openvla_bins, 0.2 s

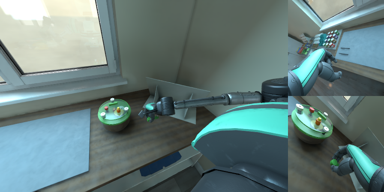R 32 130 605, -4 77 64, -39 -60 70, 16, tips 15 30 124, 24 62 126, 6 61 125, -10 43 56, -22 42 51. L -568 210 123, -2 79 61, 91 27 -32, 21, tips 15 -22 125, 15 -72 125, 7 -43 75, -10 -40 66, -22 -39 60. Base. Head -35 35. Camera 611, 3 -79 -61

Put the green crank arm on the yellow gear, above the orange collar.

98 108 124 128 128 128 5 128 128 128 128 128 128 128 128 128 128 128 128 128 128 128 128 128 128 128 128 128 54 128 128 128 128 128 128 128 128 128 128 128 128 128 128 128 128 128 128 128 128
